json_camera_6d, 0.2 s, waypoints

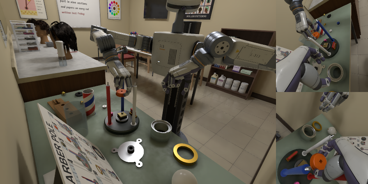R -74 -5 655, -10 91 39, 74 33 -58, 43, tips 16 17 124, 24 74 126, 6 75 125, -10 43 56, -22 41 51. L 156 -4 589, -5 90 44, 96 16 -22, 49, tips 16 -15 124, 24 -79 125, 6 -79 126, -10 -40 66, -22 -39 59. Base. Camera 470, 5 -90 -44
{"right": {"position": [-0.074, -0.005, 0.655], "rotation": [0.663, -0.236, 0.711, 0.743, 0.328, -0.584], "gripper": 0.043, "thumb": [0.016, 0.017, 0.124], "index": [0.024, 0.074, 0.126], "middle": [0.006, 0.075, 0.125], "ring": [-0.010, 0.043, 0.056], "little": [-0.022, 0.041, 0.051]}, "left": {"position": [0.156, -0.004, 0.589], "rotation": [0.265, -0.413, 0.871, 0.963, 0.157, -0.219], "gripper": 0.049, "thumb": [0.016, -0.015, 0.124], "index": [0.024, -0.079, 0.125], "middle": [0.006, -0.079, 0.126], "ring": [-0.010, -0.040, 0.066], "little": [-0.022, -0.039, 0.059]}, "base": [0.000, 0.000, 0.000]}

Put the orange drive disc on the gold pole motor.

{"right": {"position": [-0.075, 0.029, 0.673], "rotation": [0.662, -0.235, 0.711, 0.743, 0.327, -0.584], "gripper": 0.028, "thumb": [0.017, 0.032, 0.122], "index": [0.023, 0.067, 0.124], "middle": [0.006, 0.067, 0.123], "ring": [-0.011, 0.043, 0.056], "little": [-0.021, 0.041, 0.052]}, "left": {"position": [0.156, -0.004, 0.589], "rotation": [0.265, -0.413, 0.871, 0.963, 0.157, -0.218], "gripper": 0.049, "thumb": [0.016, -0.015, 0.124], "index": [0.024, -0.079, 0.125], "middle": [0.006, -0.079, 0.126], "ring": [-0.010, -0.040, 0.066], "little": [-0.022, -0.039, 0.059]}, "base": [0.000, 0.000, 0.000]}
